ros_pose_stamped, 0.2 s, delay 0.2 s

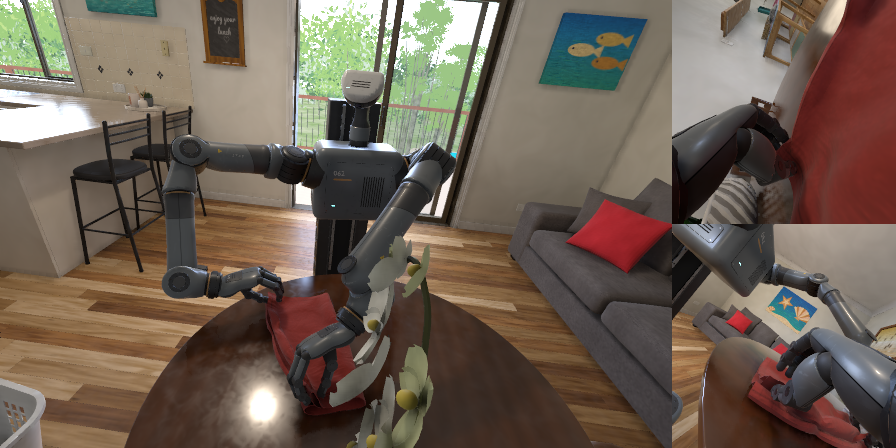R 402 -261 787, -8 66 -75, -10 74 66, 21, tips 17 28 123, 25 65 124, 6 65 124, -14 65 121. L 665 -166 773, 51 -9 -86, -12 98 -17, 21, tips 17 -28 124, 25 -65 125, 6 -65 125, -14 -65 121. Camera 1040 -213 1327, -88 15 -45, 12 99 9
right_pose: {position: {x: 0.4025, y: -0.2606, z: 0.7869}, orientation: {x: 0.061, y: -0.934, z: -0.352, w: 0.021}}
right_gripper: {position: 0.0209}
right_thumb: {thumb_x: 0.0167, thumb_y: 0.0280, thumb_z: 0.1232}
right_index: {index_x: 0.0252, index_y: 0.0654, index_z: 0.1241}
right_middle: {middle_x: 0.0056, middle_y: 0.0653, middle_z: 0.1243}
right_ring: {ring_x: -0.0142, ring_y: 0.0652, ring_z: 0.1210}
left_pose: {position: {x: 0.6650, y: -0.1664, z: 0.7730}, orientation: {x: -0.081, y: 0.960, z: -0.067, w: 0.258}}
left_gripper: {position: 0.0207}
left_thumb: {thumb_x: 0.0168, thumb_y: -0.0279, thumb_z: 0.1240}
left_index: {index_x: 0.0251, index_y: -0.0651, index_z: 0.1249}
left_middle: {middle_x: 0.0056, middle_y: -0.0651, middle_z: 0.1246}
left_ring: {ring_x: -0.0142, ring_y: -0.0650, ring_z: 0.1211}

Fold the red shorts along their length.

right_pose: {position: {x: 0.4037, y: -0.2760, z: 0.7988}, orientation: {x: 0.051, y: -0.943, z: -0.330, w: 0.014}}
right_gripper: {position: 0.0333}
right_thumb: {thumb_x: 0.0167, thumb_y: 0.0207, thumb_z: 0.1233}
right_index: {index_x: 0.0255, index_y: 0.0720, index_z: 0.1241}
right_middle: {middle_x: 0.0056, middle_y: 0.0731, middle_z: 0.1243}
right_ring: {ring_x: -0.0144, ring_y: 0.0729, ring_z: 0.1211}
left_pose: {position: {x: 0.6667, y: -0.1709, z: 0.7873}, orientation: {x: -0.094, y: 0.959, z: -0.079, w: 0.254}}
left_gripper: {position: 0.0319}
left_thumb: {thumb_x: 0.0168, thumb_y: -0.0201, thumb_z: 0.1236}
left_index: {index_x: 0.0264, index_y: -0.0733, index_z: 0.1249}
left_middle: {middle_x: 0.0056, middle_y: -0.0734, middle_z: 0.1246}
left_ring: {ring_x: -0.0154, ring_y: -0.0738, ring_z: 0.1211}
